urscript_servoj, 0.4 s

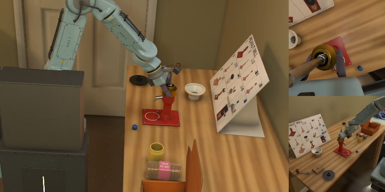R joints 72 9 -6 131 -60 18 -109, 106 -438 143, -13 -55 -82, -98 22 1, 57. Torso joints 453. Camera -1380 -253 1064, 84 -5 -53, -1 -100 7
servoj([1.2596, 0.1484, -0.1083, 2.2787, -1.0544, 0.3217, -1.9042])
rq_move(52)
set_torso([0.453])

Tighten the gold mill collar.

servoj([1.0466, 0.2403, -0.1599, 2.1514, -1.0892, 0.8722, -1.4768])
rq_move(85)
